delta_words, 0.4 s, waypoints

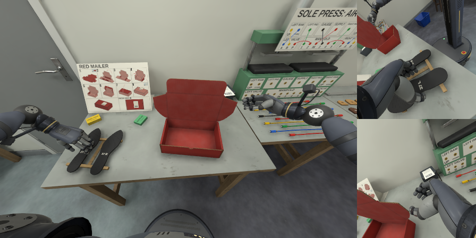R 318 352 435, -88 42 22, 26 3 96, 32, tips 15 24 124, 21 70 126, 4 70 126, -13 71 122, -27 73 109. L -460 501 281, -1 100 -8, -100 0 10, 64, tips 15 -8 124, 21 -86 125, 4 -86 125, -12 -87 122, -28 -89 109. Base. Head 6 46. Camera 545, 0 72 70, 100 0 0

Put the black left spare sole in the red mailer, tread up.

R right 0 close 1t500500500m500500500r500500500l500500500 L down 25 near 1 tipaway 0 open 1t500500500i500500500m500500500r500500500l500501500
